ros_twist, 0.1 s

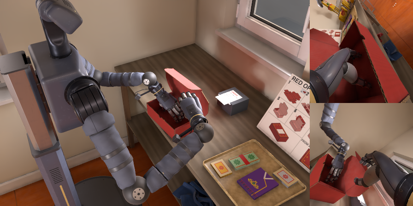R 470 -182 979, 40 67 -62, -9 70 70, 54, tips 15 13 124, 21 81 125, 4 82 125, -13 82 122, -28 84 109. L 499 9 774, 30 1 -95, -17 98 -5, 96, tips 15 11 122, 21 -102 125, 4 -106 125, -12 -107 122, -28 -104 102. Base. Camera -64 -1022 1808, 33 71 -63, 89 -45 -5

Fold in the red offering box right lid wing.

right_twist: {linear: {x: 0.000, y: 0.000, z: 0.000}, angular: {x: 0.00, y: 0.00, z: 0.00}}
right_gripper: {position: 0.054}
right_thumb: {thumb_x: 0.000, thumb_y: 0.000, thumb_z: 0.000}
right_index: {index_x: 0.000, index_y: 0.000, index_z: 0.000}
right_middle: {middle_x: 0.000, middle_y: 0.000, middle_z: 0.000}
right_ring: {ring_x: 0.000, ring_y: 0.000, ring_z: 0.000}
right_little: {little_x: 0.000, little_y: 0.000, little_z: 0.000}
left_twist: {linear: {x: 0.000, y: 0.000, z: 0.000}, angular: {x: 0.00, y: 0.00, z: 0.00}}
left_gripper: {position: 0.085}
left_thumb: {thumb_x: 0.000, thumb_y: 0.000, thumb_z: 0.000}
left_index: {index_x: 0.000, index_y: 0.000, index_z: 0.000}
left_middle: {middle_x: 0.000, middle_y: 0.000, middle_z: 0.000}
left_ring: {ring_x: 0.000, ring_y: 0.000, ring_z: 0.000}
left_little: {little_x: 0.000, little_y: 0.000, little_z: 0.000}
cmd_vel: {linear: {x: 0.000, y: 0.000}, angular: {z: 0.00}}
